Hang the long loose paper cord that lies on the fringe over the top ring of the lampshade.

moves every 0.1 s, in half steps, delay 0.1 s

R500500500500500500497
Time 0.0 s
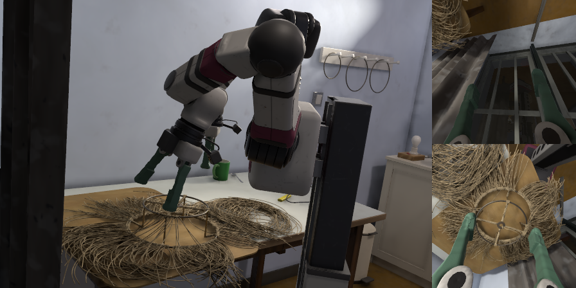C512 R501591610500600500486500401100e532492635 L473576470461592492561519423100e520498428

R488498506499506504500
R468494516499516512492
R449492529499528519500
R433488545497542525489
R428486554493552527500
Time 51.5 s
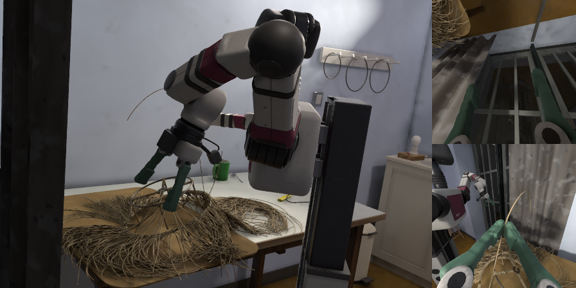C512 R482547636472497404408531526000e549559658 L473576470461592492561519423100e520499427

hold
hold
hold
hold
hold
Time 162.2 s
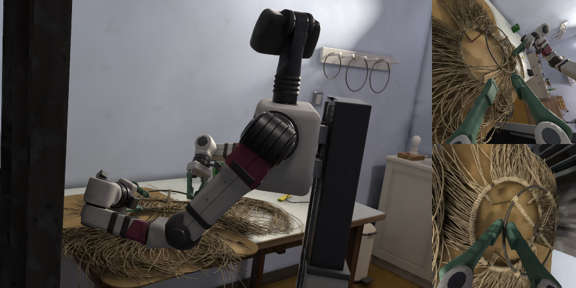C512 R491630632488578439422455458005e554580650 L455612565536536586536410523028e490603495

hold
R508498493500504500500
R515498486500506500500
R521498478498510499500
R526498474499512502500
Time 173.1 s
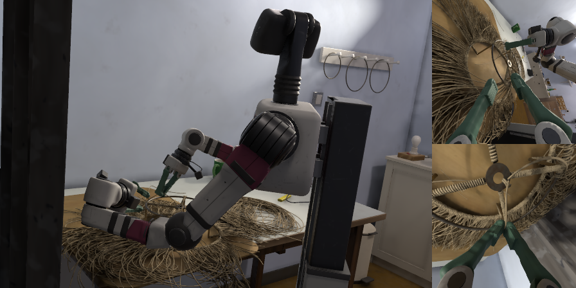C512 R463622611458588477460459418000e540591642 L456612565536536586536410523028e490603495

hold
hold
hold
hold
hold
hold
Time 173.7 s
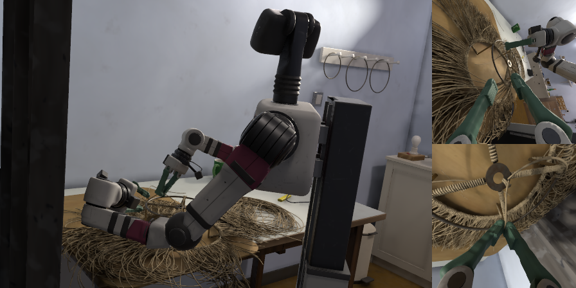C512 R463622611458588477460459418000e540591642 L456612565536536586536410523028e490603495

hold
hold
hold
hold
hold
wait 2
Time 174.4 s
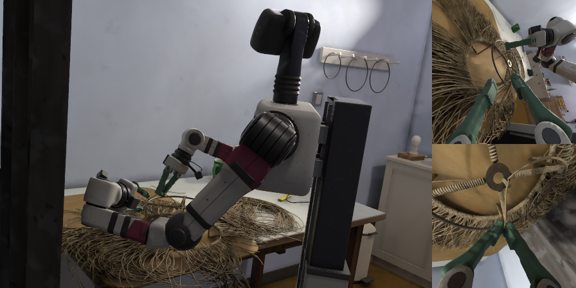C512 R463622611458588477460459418000e540591642 L456612565536536586536410523028e490603495

hold
hold
hold
hold
hold
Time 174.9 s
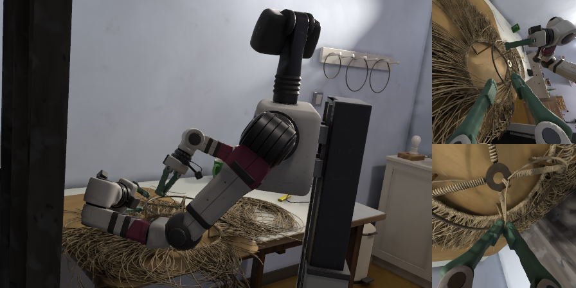C512 R463622611458588477460459418000e540591642 L456612565536536586536410523028e490603495

hold
hold
hold
hold
hold
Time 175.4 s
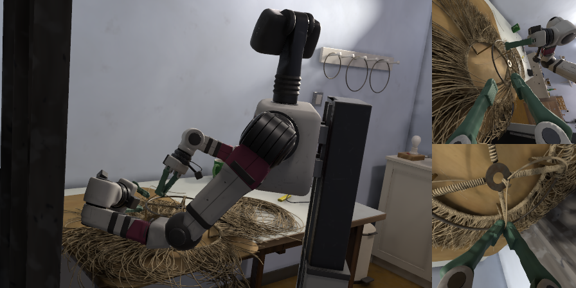C512 R463622611458588477460459418000e540591642 L456612565536536586536410523028e490603495

hold
hold
hold
hold
hold
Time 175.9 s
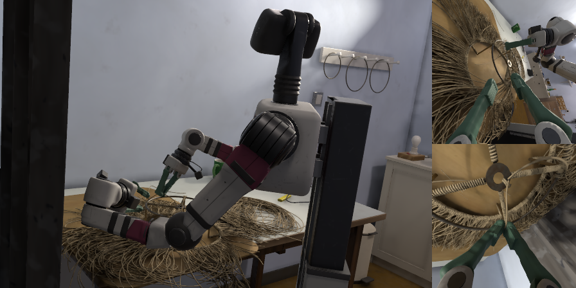C512 R463622611458588477460459418000e540591642 L456612566536536586536410523028e490603495

hold
hold
hold
hold
hold
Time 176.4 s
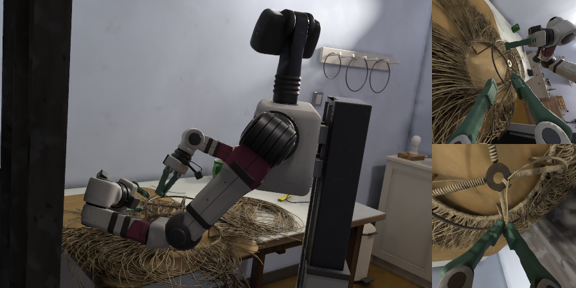C512 R463622611458588477460459418000e540591642 L456612565536536586536410523028e490603495

hold
hold
hold
hold
hold
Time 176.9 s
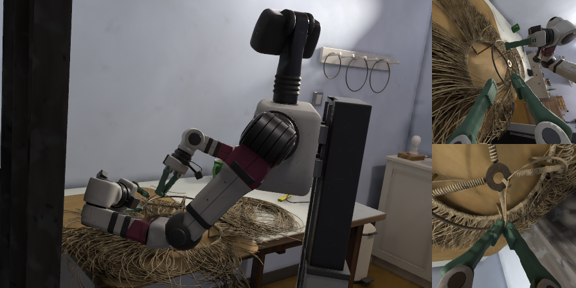C512 R463622611458588477460459418000e540591642 L456612565536536586536410523028e490603495

hold
hold
hold
hold
hold
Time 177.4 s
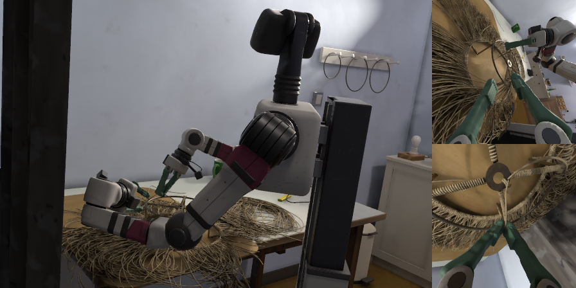C512 R463622611458588477460459418000e540591642 L456612565536536586536410523028e490603495

hold
hold
hold
hold
hold
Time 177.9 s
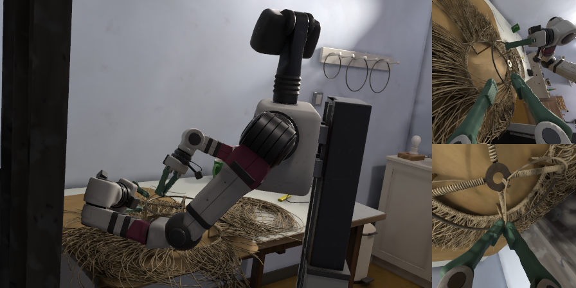C512 R463622611458588477460459418000e540591642 L456612565536536586536410523028e490603495

hold
hold
hold
hold
hold
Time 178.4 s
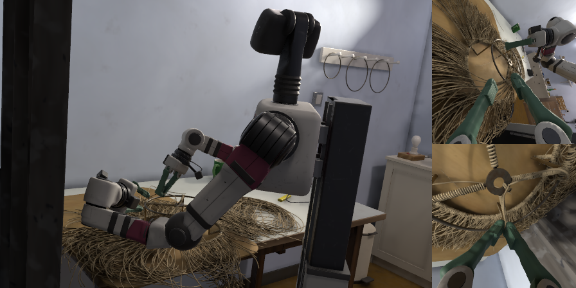C512 R463622611458588477460459418000e540591642 L456612565536536586536410523028e490603495

hold
hold
hold
hold
hold
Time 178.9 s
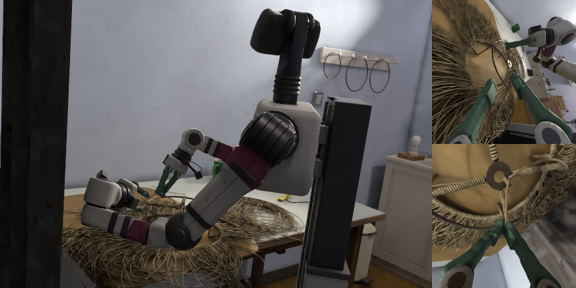C512 R463622611458588477460459418000e540591642 L456612565536536586536410523028e490603495

hold
hold
hold
hold
hold
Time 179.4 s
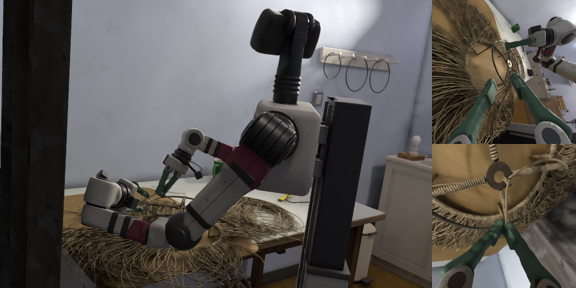C512 R463622611458588477460459418000e540591642 L456612565536536586536410523028e490603495

hold
hold
hold
hold
hold
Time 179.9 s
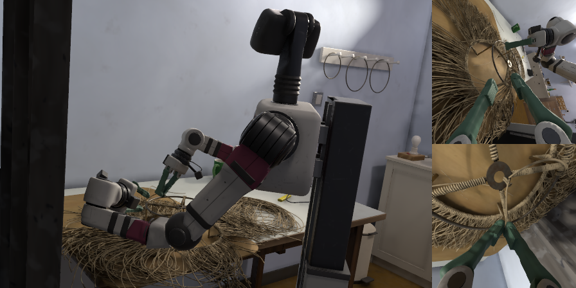C512 R463622611458588477460459418000e540591642 L456612565536536586536410523028e490603495

hold
hold
hold
hold
hold
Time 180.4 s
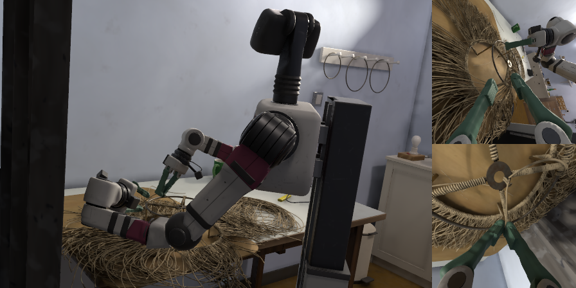C512 R463622611458588477460459418000e540591642 L456612565536536586536410523028e490603495

hold
hold
hold
R496492482500488503500
R492486464500476503500
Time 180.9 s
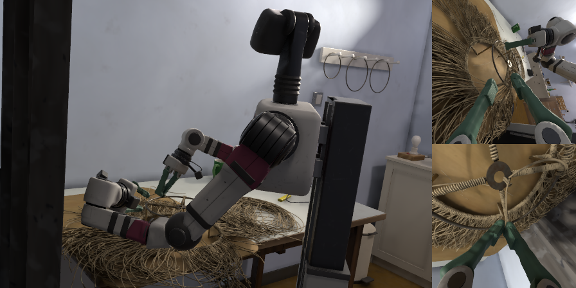C512 R463622611458588477460459418000e540591642 L456612565536536586536410523028e490603495

R496486455502470501500
R501488451501466498500
R508492451500462500500
R517498453500462500500
R526504457500464500500
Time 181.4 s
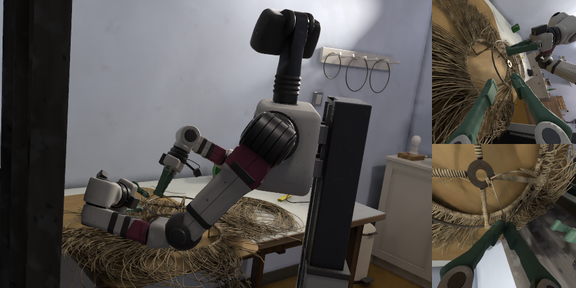C512 R463619599465587466486459410000e533596637 L456612565536536586536410523028e490603495

R531508461500464500500
R534512470498466499500
R531512478498472499520
R520508490500484500500
hold
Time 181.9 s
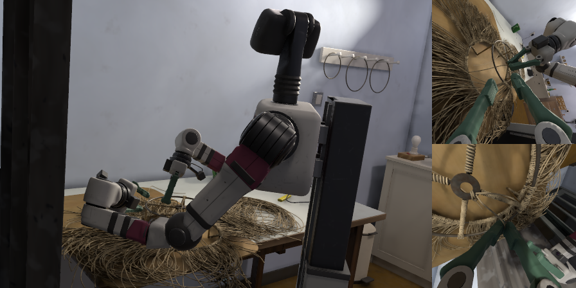C512 R471621590478587457515459410000e533600631 L456612565536536586536410523028e490603495

hold
hold
hold
hold
R500500500
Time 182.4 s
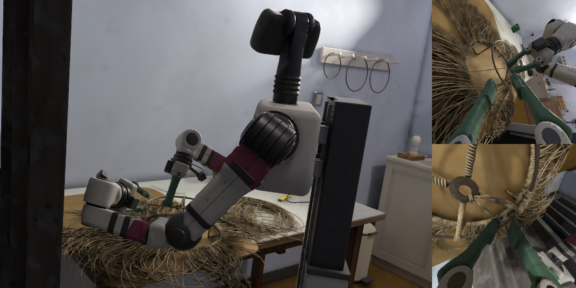C512 R472622590479587456517459410020e534601631 L456612565536536586536410523028e490603495

R500498500
R504482508
R510464517
R511456523
R510458520
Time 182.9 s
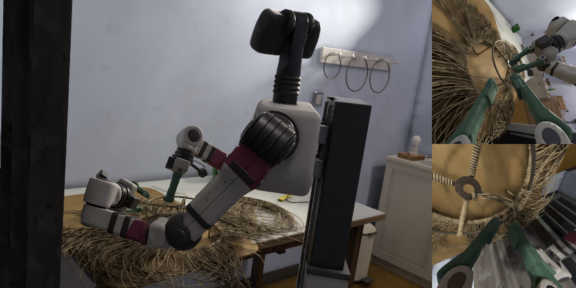C512 R473618591478587456517459410020e534597635 L456612565536536586536410523028e490603495

R506474512
hold
hold
hold
hold
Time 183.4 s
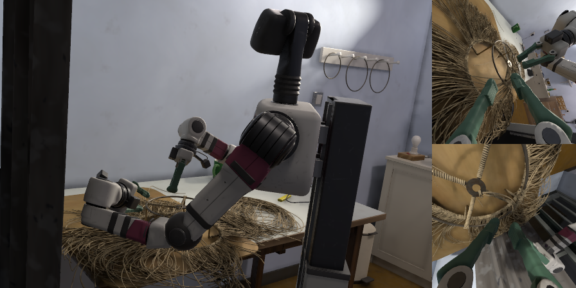C512 R474612594478587456517459410020e534592641 L456612565536536586536410523028e490603495

hold
hold
hold
hold
hold
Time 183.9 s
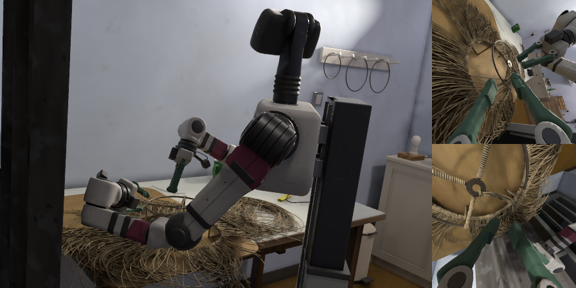C512 R474612594478587456517459410020e534592641 L456612565536536586536410523028e490603495

hold
R503500527493534485500
R504500555487570471500
R504500565485584467500
R506500566484588464500
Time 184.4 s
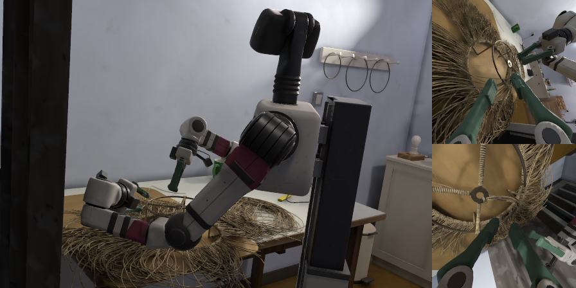C512 R475612600477588458489455412020e537587645 L455612565536536586536410523028e490603495

R507500565484588464500
R504500565483588465500
R504504565482588467500
R504506565484590468500
R503510564482590470500
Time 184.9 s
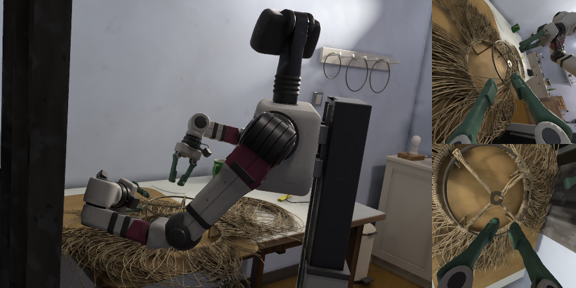C512 R476612619475590464416462463020e546573654 L456612565536536586536410523028e490603495

R503512564480590473500
R504512562482590474500
R506514564482590474497
R506514564482590474497
R504516562482592474500
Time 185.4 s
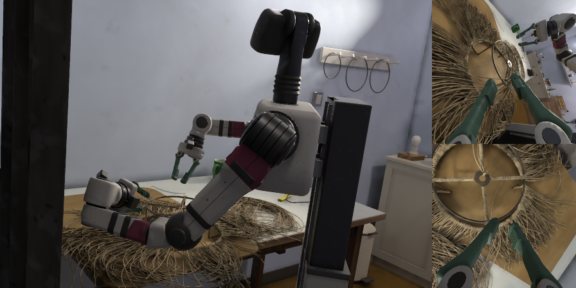C512 R477615637472591471413488548020e552565656 L456612565536536586536410523028e490603495

R504522562479592477500
R507530562477592481500
R508534560479592482500
R508534560480592483500
R507534562479592485500
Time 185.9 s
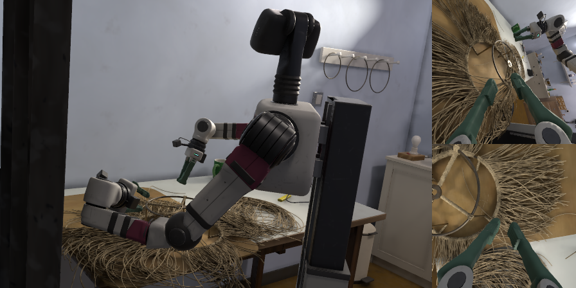C512 R479622654469592478483518597017e554566656 L456612565536536586536410523028e490603495

R507536562477590483497
R504538555479584485500
R502542548483576485500
R495546534490554490500
R488548516494530495500
